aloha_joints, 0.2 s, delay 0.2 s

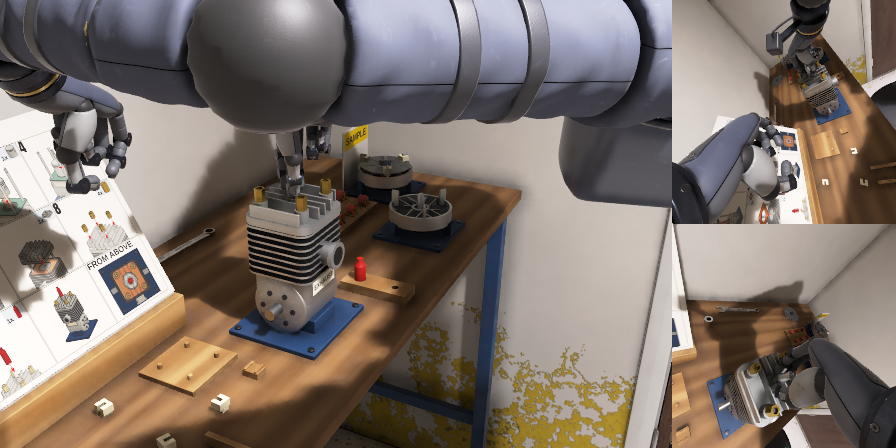R joints 100 4 -108 98 84 -106 159, 467 -24 1017, 0 1 -100, 39 -92 0, 13, tips 15 33 124, 24 61 126, 6 61 125, -10 43 56, -22 42 51. L joints 98 43 -99 69 130 -73 -68, 599 211 1093, 0 0 -100, -2 100 0, 12, tips 17 -28 106, 17 -67 108, 7 -43 74, -10 -40 66, -22 -39 59. Torso joints 753. Base. Camera 176 841 1380, 24 -88 -42, -97 -25 -1
[1.708, 0.745, -1.720, 1.209, 2.277, -1.275, -1.188, 0.13, 0.017, -0.028, 0.106, 0.017, -0.067, 0.108, 0.007, -0.043, 0.074, -0.010, -0.040, 0.066, -0.022, -0.039, 0.059, 1.738, 0.075, -1.886, 1.712, 1.460, -1.848, 2.767, 0.14, 0.015, 0.033, 0.124, 0.024, 0.061, 0.126, 0.006, 0.061, 0.125, -0.010, 0.043, 0.056, -0.022, 0.042, 0.051, 0.753, 0.000, 0.000, 0.000]

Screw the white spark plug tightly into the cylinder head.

[1.708, 0.745, -1.720, 1.210, 2.276, -1.275, -1.187, 0.13, 0.017, -0.028, 0.106, 0.017, -0.067, 0.107, 0.007, -0.043, 0.074, -0.010, -0.040, 0.066, -0.021, -0.039, 0.059, 1.737, 0.073, -1.886, 1.709, 1.460, -1.851, 2.762, 0.25, 0.015, 0.028, 0.124, 0.024, 0.066, 0.126, 0.007, 0.066, 0.125, -0.010, 0.041, 0.060, -0.021, 0.039, 0.056, 0.753, 0.000, 0.000, 0.000]
